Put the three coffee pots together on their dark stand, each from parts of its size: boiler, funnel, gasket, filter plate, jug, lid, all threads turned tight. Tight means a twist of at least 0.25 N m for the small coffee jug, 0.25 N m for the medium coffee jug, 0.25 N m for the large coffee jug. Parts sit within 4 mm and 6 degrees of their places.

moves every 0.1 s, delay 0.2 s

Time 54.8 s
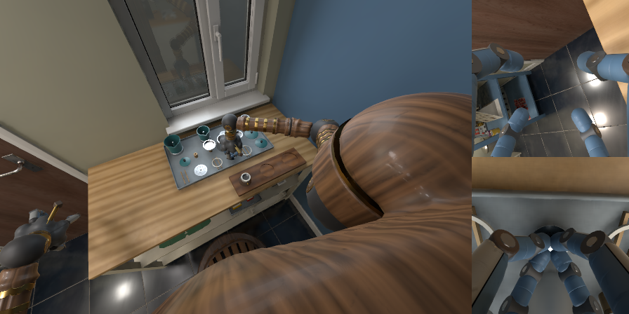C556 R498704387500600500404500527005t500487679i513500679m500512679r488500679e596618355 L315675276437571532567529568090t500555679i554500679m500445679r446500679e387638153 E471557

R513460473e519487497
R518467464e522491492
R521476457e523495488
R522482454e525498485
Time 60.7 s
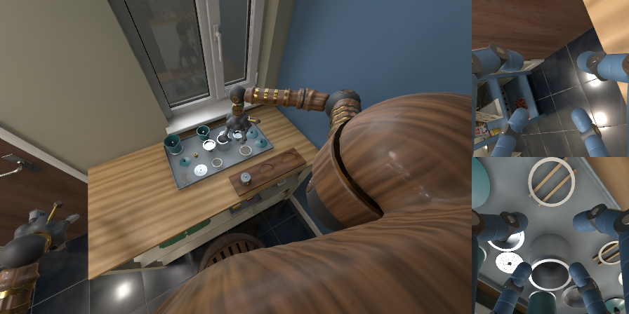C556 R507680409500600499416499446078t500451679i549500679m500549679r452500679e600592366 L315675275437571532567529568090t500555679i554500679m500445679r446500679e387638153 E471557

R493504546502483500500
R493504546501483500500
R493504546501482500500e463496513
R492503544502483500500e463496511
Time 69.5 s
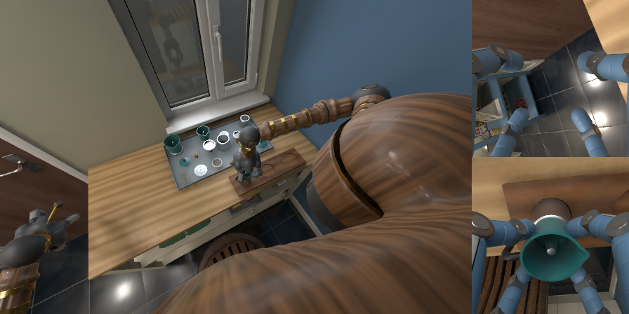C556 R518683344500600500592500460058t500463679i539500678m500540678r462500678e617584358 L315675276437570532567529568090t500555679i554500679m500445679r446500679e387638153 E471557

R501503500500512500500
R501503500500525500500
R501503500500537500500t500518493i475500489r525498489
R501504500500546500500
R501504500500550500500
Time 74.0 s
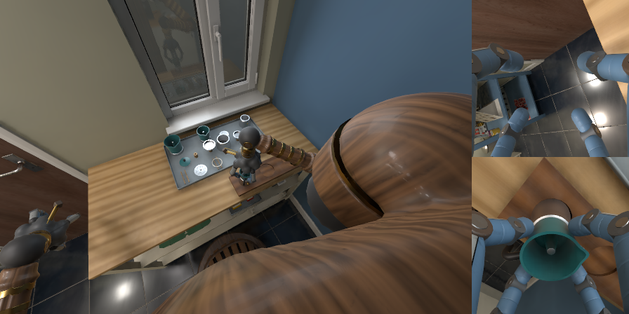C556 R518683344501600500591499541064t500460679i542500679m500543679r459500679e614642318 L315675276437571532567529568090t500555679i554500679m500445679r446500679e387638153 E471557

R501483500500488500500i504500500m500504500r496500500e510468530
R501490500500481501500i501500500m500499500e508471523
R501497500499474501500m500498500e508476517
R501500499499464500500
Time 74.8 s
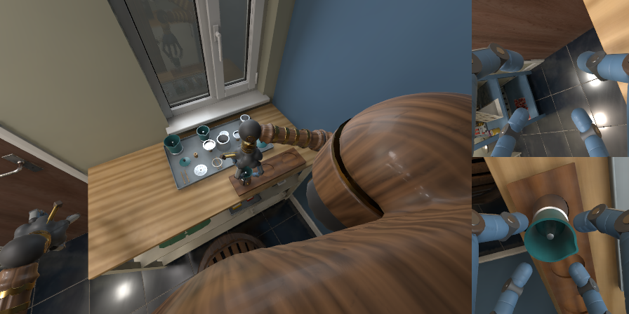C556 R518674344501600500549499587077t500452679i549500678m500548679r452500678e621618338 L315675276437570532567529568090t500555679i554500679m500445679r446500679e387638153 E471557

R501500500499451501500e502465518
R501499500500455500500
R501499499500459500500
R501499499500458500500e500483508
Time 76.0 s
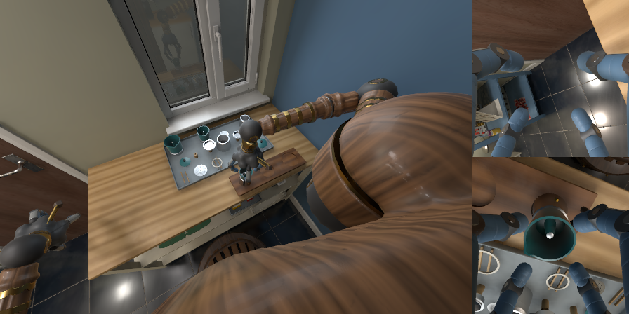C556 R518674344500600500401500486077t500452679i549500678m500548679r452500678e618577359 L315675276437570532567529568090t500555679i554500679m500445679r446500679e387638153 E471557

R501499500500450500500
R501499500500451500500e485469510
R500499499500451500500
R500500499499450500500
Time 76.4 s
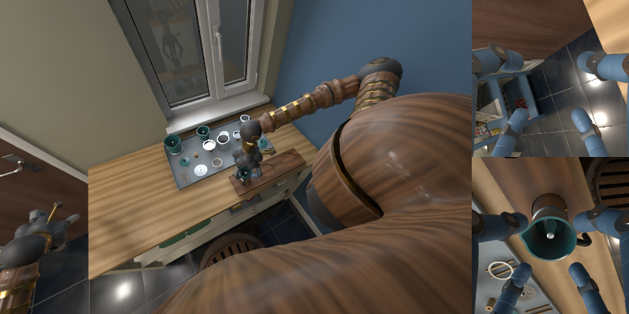C556 R518674344500600500439500421077t500452679i549500678m500548679r452500678e613564363 L315675276437570532567529568090t500555679i554500679m500445679r446500679e387638153 E471557

R501500499499450500500
R501499499500456501500e483475505
R501499499500465501500
R501503500500474500500
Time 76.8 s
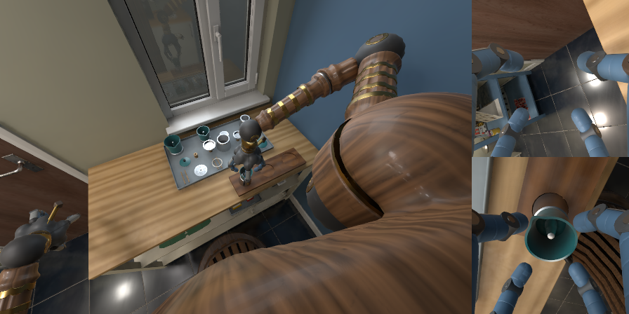C556 R518674344500600499511499401077t500452679i549500678m500548679r452500678e605551367 L315675276437571532567529568090t500555679i554500679m500445679r446500679e387638153 E471557

R502511500500482500500
R501516499500489500500
R501515499
R501509500
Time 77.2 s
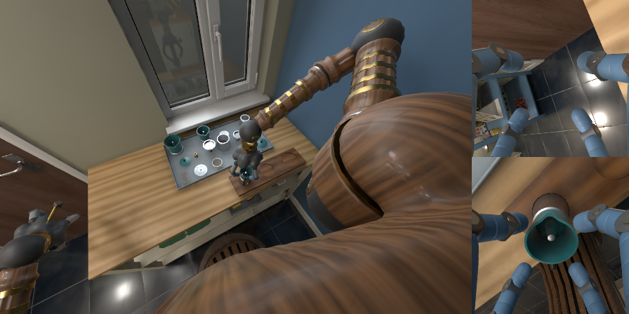C556 R518676344500600500552500414077t500452679i549500678m500548679r452500678e600546369 L315675276437571532567529568090t500555679i554500679m500445679r446500679e387638153 E471557

R501504499
hold
R501499499
hold
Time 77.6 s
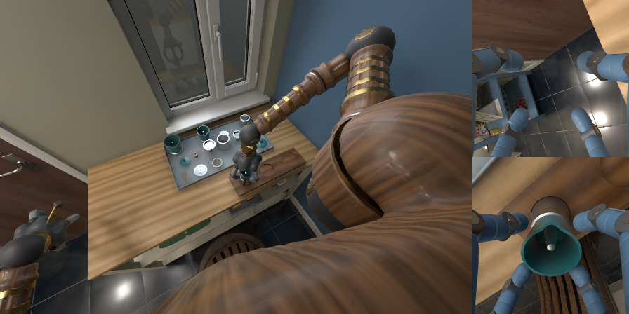C556 R518681344500600499555499416077t500452679i549500678m500548679r452500678e599550370 L315675275437571532567529568090t500555679i554500679m500445679r446500679e387638153 E471557

hold
Rt500503499i498500500m500498500r501500500
Rt500506499i496500500m500495500r504500500
Rt500505500
Rt500504500i496500500m500495500
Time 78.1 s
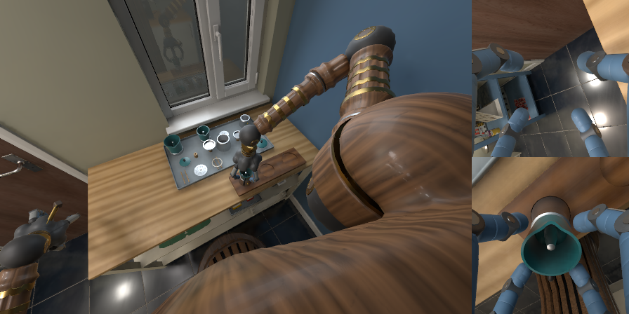C556 R518681344500600500555499416075t500453679i548500678m500548679r452500678e599550370 L315675276437571532567529568090t500555679i554500679m500445679r446500679e387638153 E471557

Rt500504500i496500500m500495500r504500500
Rt500504500i496500500m500495500
Rt500499500i496500500m500501500r503500500
Ri501500500m500501500r504500501
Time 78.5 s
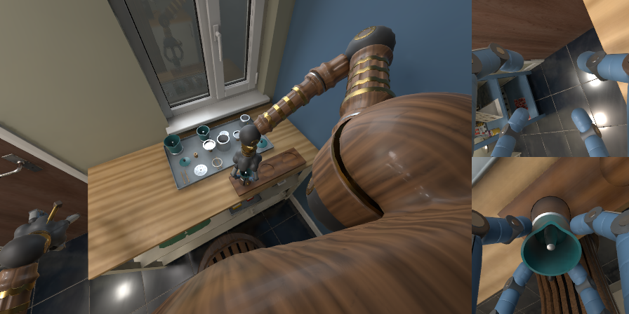C556 R518681344500600500555499416065t500458679i543500679m500543679r457500678e599550370 L315675276437571532567529568090t500555679i554500679m500445679r446500679e387638153 E471557

hold
Rt500505498i494500498m500492497r504500498
Rt500513496i483500494m500482494r514500494
Rt500519493i474500490m500473489r523500489
Rt500518493i473500489m500473489r525500489
R501501499
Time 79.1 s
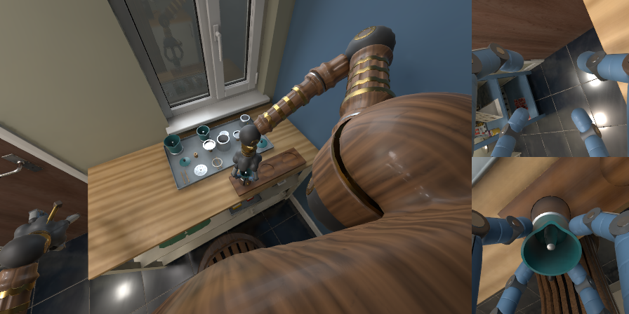C556 R518681344500600500555499416063t500459678i542500678m500542678r459500678e599550370 L315675276437571532567529568090t500555679i554500679m500445679r446500679e387638153 E471557

R501502499500502500500
R501502499500511500500
R501503499500524500500
R501503499500537501500
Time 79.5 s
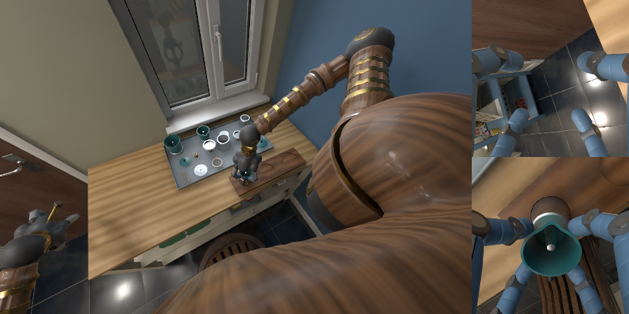C556 R519681344500600500549500413061t500460678i541500678m500541678r460500678e600551370 L315675276437571532567529568090t500555679i554500679m500445679r446500679e387638153 E471557

R501504500500546501500
R501504499500550500500
R501504499500551500500
R501504499500551500500
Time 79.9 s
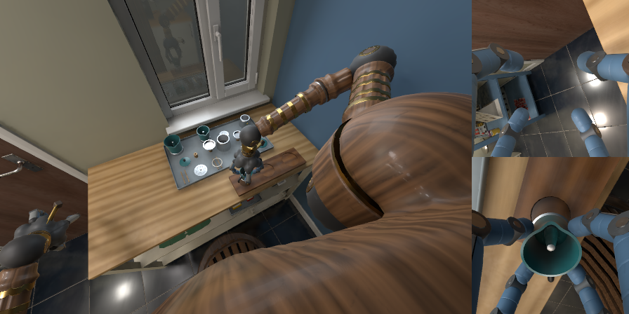C556 R518681344500600500496500400061t500460678i541500678m500541678r460500678e606560367 L315675276437571532567529568090t500555679i554500679m500445679r446500679e387638153 E471557

R501504499500551500500t500518493r523501490e516537486
R500504499500551501500e514535485
R500504499500551501500e513537483
R500504499500551500500
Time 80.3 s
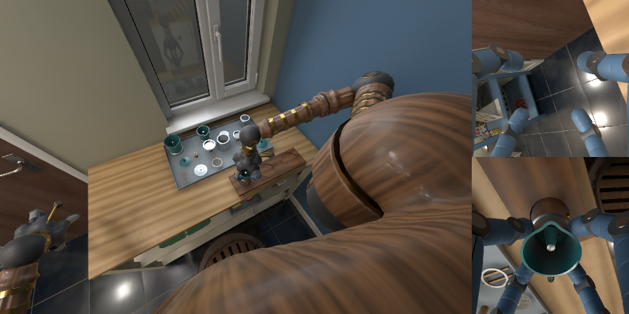C556 R518681344500600500427500432061t500460678i541500678m500541678r460500678e614575361 L315675276437571532567529568090t500555679i554500679m500445679r446500679e387638153 E471557

R500504499500551500500
R500504499500550500500
R500504499501550500500
R500504499501551500500
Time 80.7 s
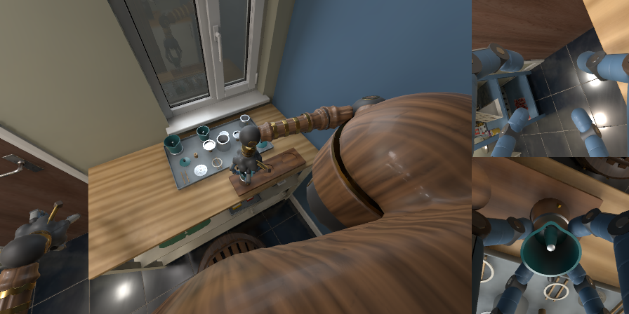C556 R518682344500600500401500511061t500460678i541500678m500541678r460500678e621595351 L315675276437571532567529568090t500555679i554500679m500445679r446500679e387638153 E471557

R500504499500551500500
R500504499500551500500
R500504499501551500500
R499504499501551500500e495539475
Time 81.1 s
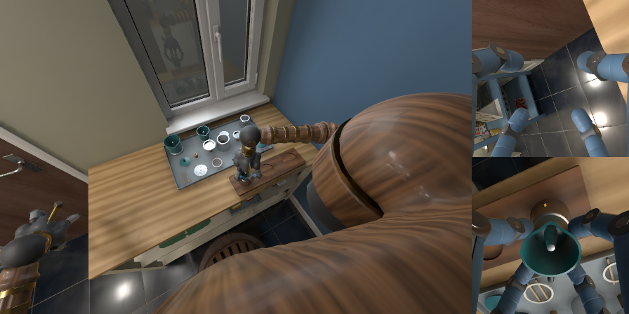C556 R519682344500600500437500578061t500460678i541500678m500541678r460500678e622613341 L315675276437571532567529568090t500555679i554500679m500445679r446500679e387638154 E471557

R499504499500551500500
R500504500500551500500
R500504500501551500500
R500504500501551499500
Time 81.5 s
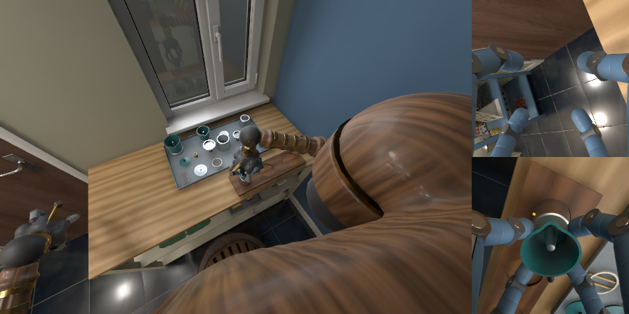C556 R518682344500600500499500600061t500460678i541500678m499541678r460500678e621625332 L315675276437571532567529568090t500555679i554500679m500445679r446500679e387638154 E471557

R500504500500549499500e482534472
R500504500500541500500e493512490
R500504500500531500500e504492508
R500504500500517500500e505490510
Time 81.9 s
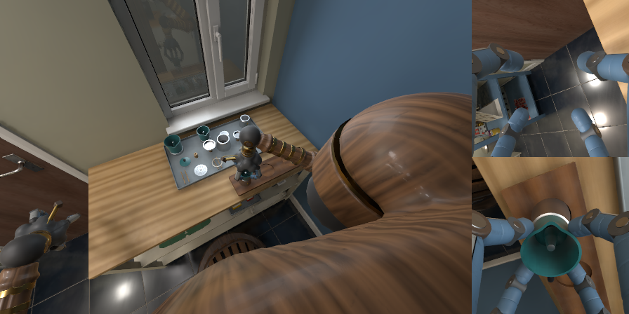C556 R518682344500600500572500570061t500460678i541501678m499541678r460500678e615642319 L315675276437571532567529568090t500555679i554500679m500445679r446500679e387638154 E471557

hold
hold
R501503500t500513494i481500492m501480492r517501493e502496503
R501502500t500505498i493500498m500493498r506500498e503491508
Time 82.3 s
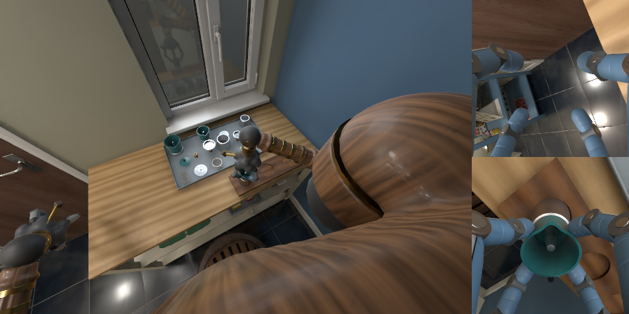C556 R518682344500600500581500558061t500461678i541501678m499541678r460500678e616639321 L315675276437571532567529568090t500555679i554500679m500445679r446500679e387638154 E471557

R500501500t500499500i501500500m500501500r499500500e504489510
R500500500t500499500m500501500r499500500e503490509
Rt500498500i502500500m500501500r499500500e502494506
R501499499t500498500i502500500m500501500r499500500
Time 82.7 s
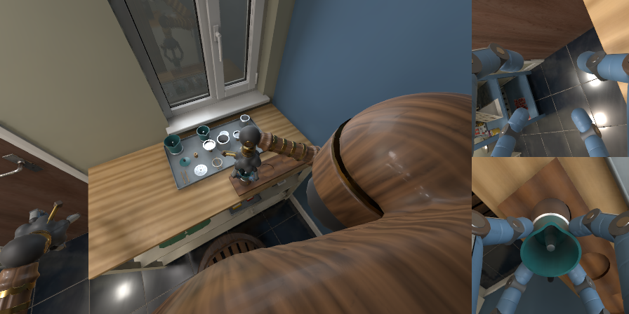C556 R518682344500600500581500558064t500459678i542501678m499543679r458500678e617636324 L315675276437571532567529568090t500555679i554500679m500445679r446500679e387638154 E471557

R501492499t500495500i505500500m501504500r496500500e502488511
R501484499500499500500t500495500m501505500r495500500e505476521
R501483500500494500500e506469526
R501487500500488500500e506466527
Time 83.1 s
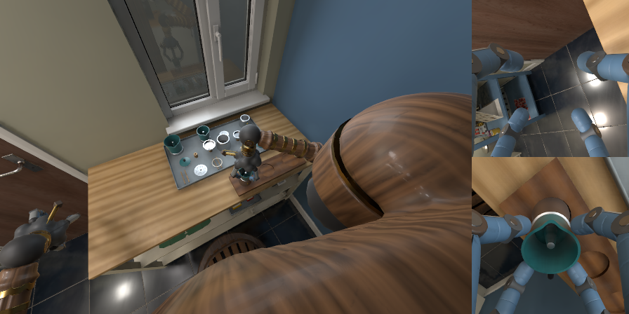C556 R518679344500600500581500558071t500455678i545501678m499545679r455500678e618632327 L315675276437570532567529568090t500555679i554500679m500445679r446500679e387638153 E471557

R501492500500481500500e505470522
R501497499500474500500e504475516
R501500499499463501500
R501500499499455501500
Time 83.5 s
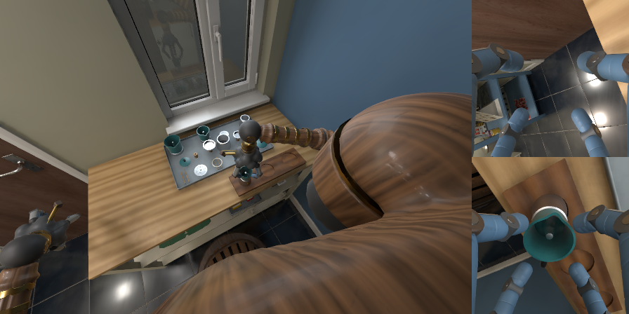C556 R518675344501600501561499579076t500452678i547501678m500548679r452500678e621616339 L315675276437570532567529568090t500555679i554500679m500445679r446500679e387638153 E471557

R501499499500451500500e501464521
R501499499500451500500
R501499500500455500500
R501500500500458501500e499480509
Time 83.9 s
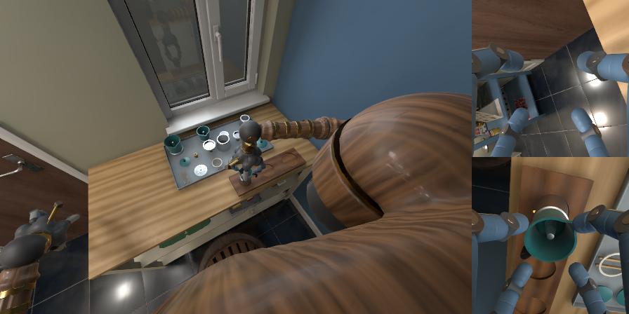C556 R518675344501600501493499600077t500452678i548501678m500548679r452500678e622601348 L315675276437570532567529568090t500555679i554500679m500445679r446500679e387638153 E471557

R501499499499457501500
R501499499499454500500
R500500499500452500500
R500500500500451500500
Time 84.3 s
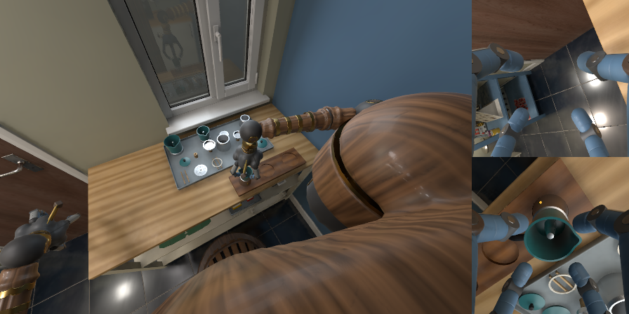C556 R518674344500600500438500579077t500452678i548501678m500548679r452500678e622593351 L315675276437570532567529568090t500555679i554500679m500445679r446500679e387638153 E471557

R500499500500450500500
R501499499500450500500e492468513
R501499498500450501500
R501499499499450500500
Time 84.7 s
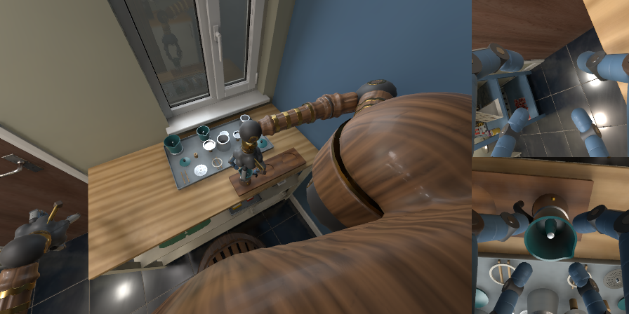C556 R518675344500600501400500504077t500452678i548501678m500548679r452500678e617576359 L315675276437571532567529568090t500555679i554500679m500445679r446500679e387638153 E471557

R501499500500450500500e485466512
R501500500500451500500
R500500499500451500500
R500499499500450500500
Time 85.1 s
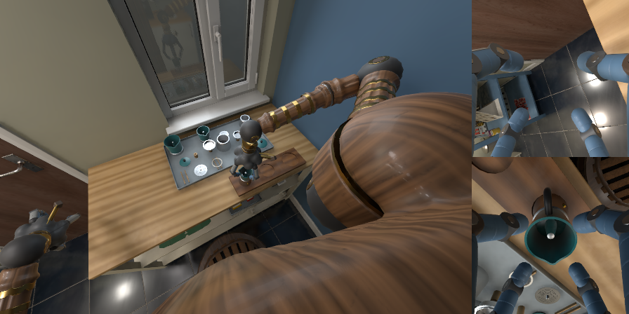C556 R518675344500600500426500433077t500452678i548501678m500548679r452500678e611562364 L315675276437570532567529568090t500555679i554500679m500445679r446500679e387638153 E471557

R501499499500450500500
R501499499500450500500
R501499499500450500500e479470507
R501499499499451500500
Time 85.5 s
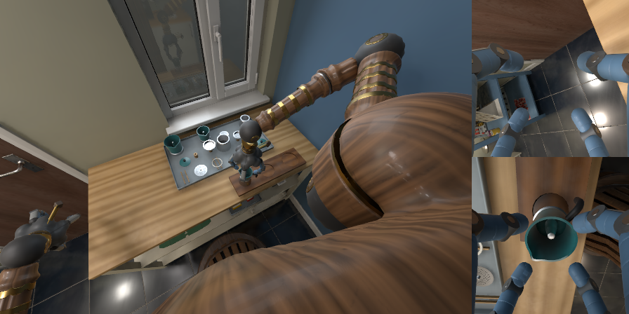C556 R518675344500600500484500401077t500452678i548501678m500548679r452500678e606553367 L315675276437570532567529568090t500555679i554500679m500445679r446500679e387638153 E471557

R501499499499456500500
R501500499500465500500e498498501
R501504499500474501500
R502512500500481501500
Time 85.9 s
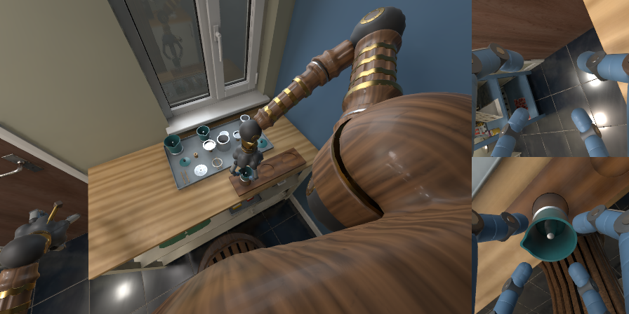C556 R519675344501600500552499415077t500452678i548501678m500548679r452500678e597540369 L315675276437571532567529568090t500555679i554500679m500445679r446500679e388638153 E471557

R501515500500489500500
R500515499500496500500
R500510500
hold
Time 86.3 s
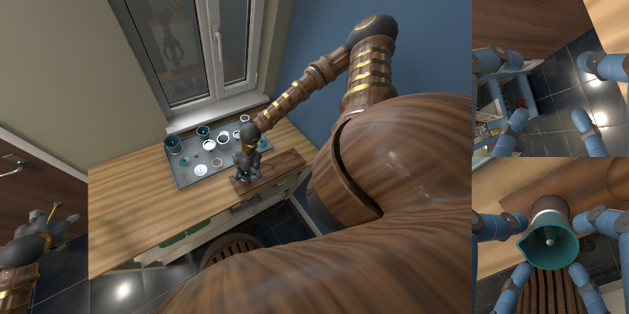C556 R518680344500600499571499430077t500452678i548501678m500548679r452500678e596544370 L315675276437570532567529568090t500555679i554500679m500445679r446500679e387638153 E471557

hold
hold
hold
Rt500501500i499499500m500498500r502500500
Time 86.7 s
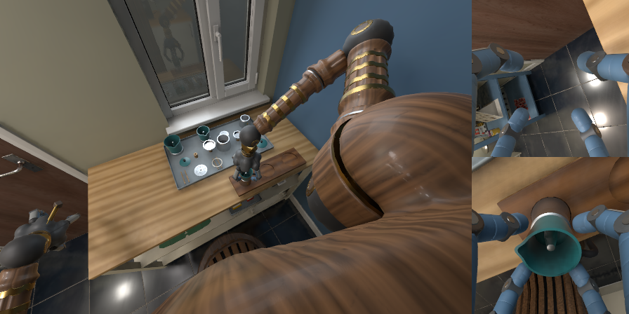C556 R518682344500600500571500430077t500452678i548501678m500548679r452500678e596547371 L315675276437570532567529568090t500555679i554500679m500445679r446500679e387638153 E471557

R501500499t500503500i496499500m500495500r504500500
hold
Rt500503500m500495500r504500500
Rt500503500i496500500m500495500r504500500
Rt500503500m500495500r504500500
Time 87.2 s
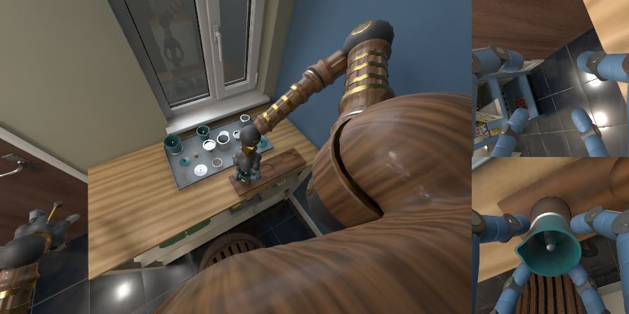C556 R519682344500600500571500430069t500455678i544500678m500544679r456500678e596547371 L315675276437571532567529568090t500555679i554500679m500445679r446500679e387638153 E471557

Rt500503501i496500501m500495500r504500501
Rt500503501i501500501m500501500r504500501
Rt500501500i497500499m500495499r504500499
Rt500508496i486500494m500484494r513500494
Rt500515493i476500489m500474489r523500489
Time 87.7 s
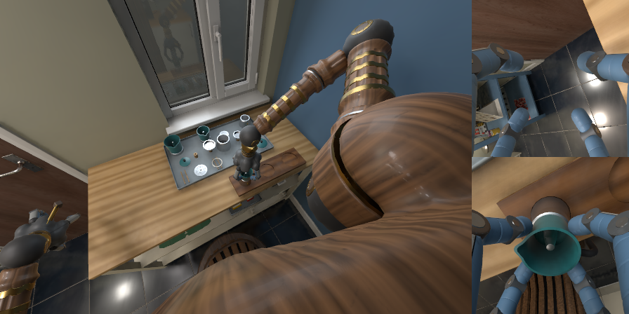C556 R519681344500600500571500430064t500459679i542500679m500542679r459500680e596547371 L315675276437571532567529568090t500555679i554500679m500445679r446500679e387638153 E471557

Rt500517492i474501488m500473487r525500488
Ri475501489m500474488
R501500499t500516493
R501502499500502500500
R501502499500512500500
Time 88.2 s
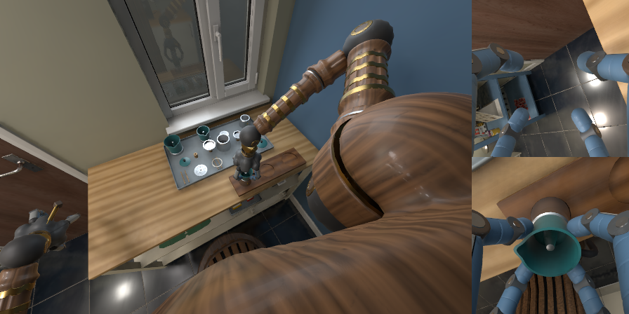C556 R519682344500600499571500430060t500460678i540500678m500539678r461500678e596547371 L315675275437571532567529568090t500555679i554500679m500445679r446500679e387638153 E471557

R501502500500525500500
R501503499500538500500
R501503499500548500500
R501503499500552500500
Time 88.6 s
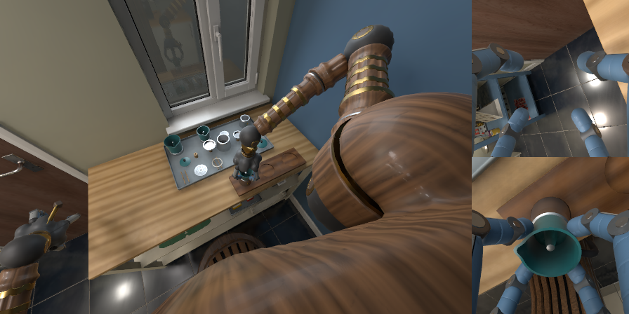C556 R519682344500600500557500418059t500460678i540499678m500539678r461500678e599550370 L315675276437571532567529568090t500555679i554500679m500445679r446500679e387638153 E471557

R501503499500553500500
R501503499500553500500
R501503499500553500500
R501503499500553500500
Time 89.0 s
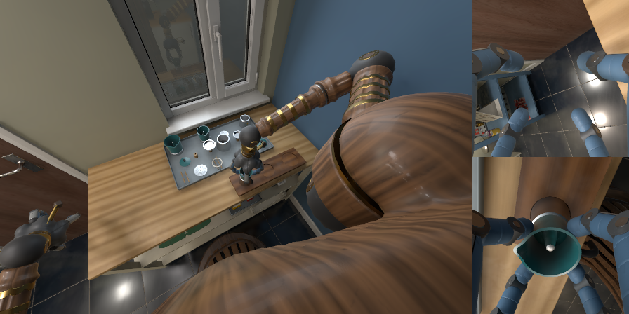C556 R518682344500600500485500401059t500460678i540499678m500539678r461500678e609565366 L315675276437571532567529568090t500555679i554500679m500445679r446500679e387638153 E471557

R501503499500553500500
R501503499500553500500
R501503499500553500500
R501503498500553500500
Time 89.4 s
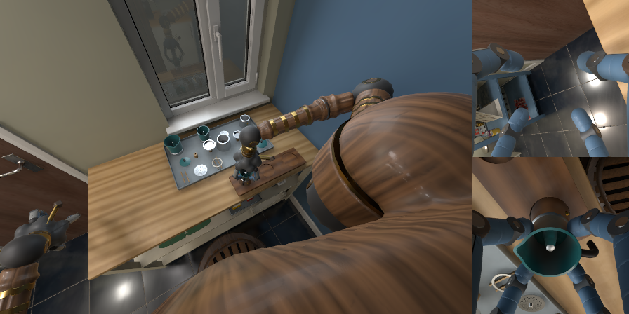C556 R518682344500600500418500443059t500460678i540499678m500539678r461500678e617581358 L315675276437571532567529568090t500555679i554500679m500445679r446500679e387638153 E471557

R501503498500553500500
R501503498500553500500
R501503498500553500500
R501503498500552500500
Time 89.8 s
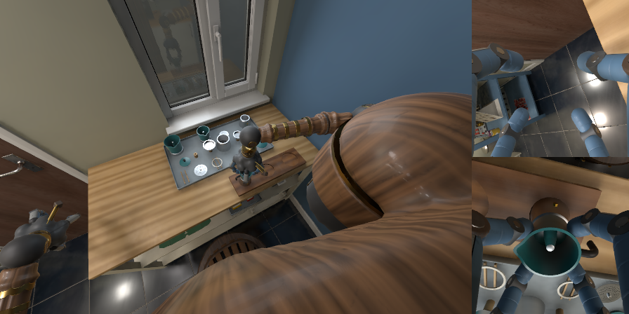C556 R518682344500600500402500520059t500460678i540499677m500539678r461500678e622599349 L315675276437571532567529568090t500555679i554500679m500445679r446500679e387638153 E471557

R500503498500552500500
R500503498500553500500e494541473
R500503498500553500500
R500503499500553500500
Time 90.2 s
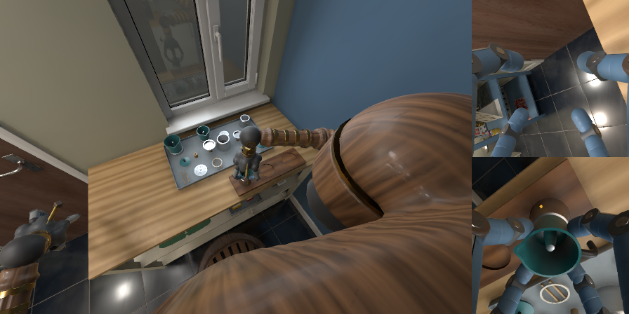C556 R518682344500600500446500584059t500460677i540500677m500539678r461500678e622617337 L315675276437571532567529568090t500555679i554500679m500445679r446500679e387638153 E471557

R500503499500553500500
R500503499500553500500
R500503499500551500500e482534471
R500503499500543500500e492512490
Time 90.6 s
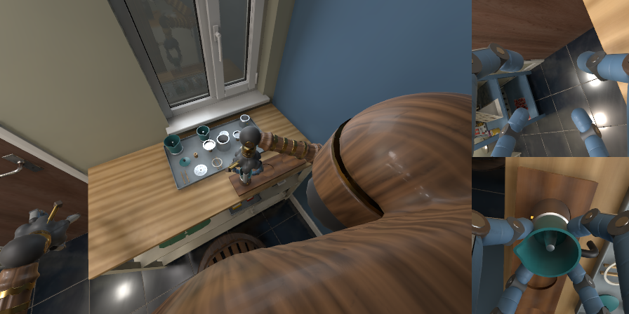C556 R518682344500600500533500595059t500460677i540500677m500539678r461500678e616639320 L315675276437571532567529568090t500555679i554500679m500445679r446500679e387638154 E471557

R500503499500532500500e501493507
R500503499500517500500e504491508
R500503500500506500500
hold
